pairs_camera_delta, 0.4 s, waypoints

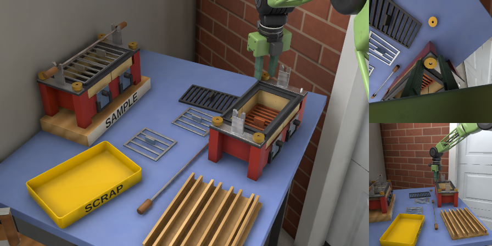R 231 -132 1289, -1 80 60, 92 -23 32, 34. Base. Camera 797, 1 -80 -60

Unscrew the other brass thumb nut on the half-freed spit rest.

position x=+0 y=-1 z=+0 rotation rx=+0.0 ry=+1.5 rz=+1.1 grip=-34 | base forward=+0 left=+0 turn_left=+0.0
